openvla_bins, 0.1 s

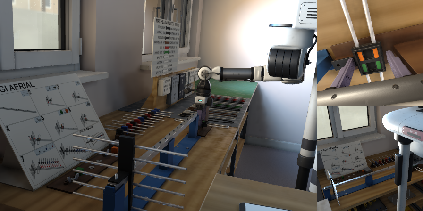R 196 73 1451, -6 98 20, 35 -17 92, 68. Base. Camera 410, 6 -98 -21

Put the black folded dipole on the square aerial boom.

128 128 128 128 128 128 70 128 128 128
